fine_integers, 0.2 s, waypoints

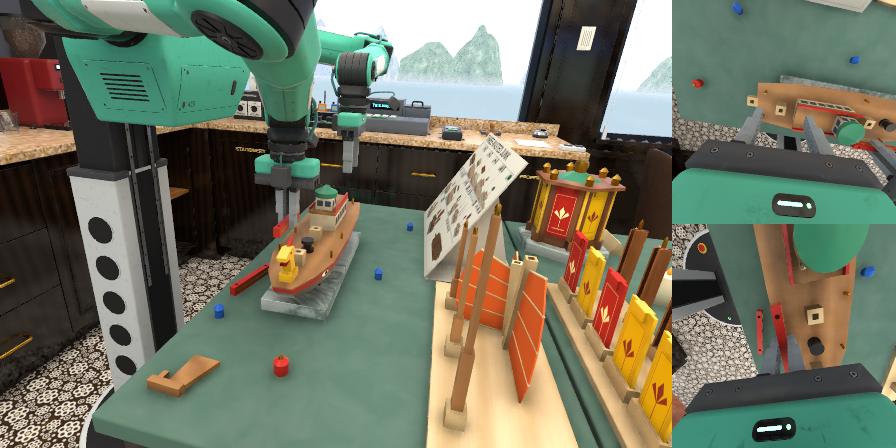R 334 -92 931, 0 -1 -100, 100 3 0, 11. L 402 142 999, 1 0 -100, 2 -100 0, 59. Base. Camera 586 -742 1200, -22 91 -36, 97 25 4
33371,-9198,93130,21834,22483,-84,1084,40173,14213,99934,-31401,-378,-158,5939,0,0,0

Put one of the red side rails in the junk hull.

33374,-9174,92728,21819,22482,-73,15,40178,14174,99908,-31418,-369,-18,5939,16,-26,1
